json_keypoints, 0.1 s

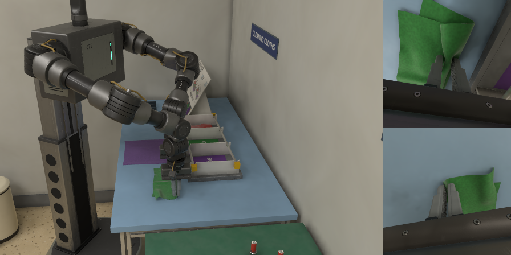R 540 -137 823, 0 0 -100, -86 -51 0, 5. L 457 7 822, 0 0 -100, 86 51 0, 17. Base. Camera 1083 -1252 1662, -36 84 -41, 92 40 1
{"right": {"points": [540.6, -137.0, 943.0, 551.4, -130.4, 823.0, 529.5, -143.4, 823.0]}, "left": {"points": [457.6, 7.8, 942.0, 473.1, 16.7, 822.0, 441.5, -2.1, 822.1]}, "base": [0.0, 0.0, 0.000]}

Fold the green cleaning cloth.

{"right": {"points": [540.1, -136.2, 942.9, 556.4, -126.4, 823.0, 523.6, -145.9, 822.9]}, "left": {"points": [457.8, 7.4, 942.2, 474.0, 16.8, 822.2, 440.9, -2.9, 822.3]}}
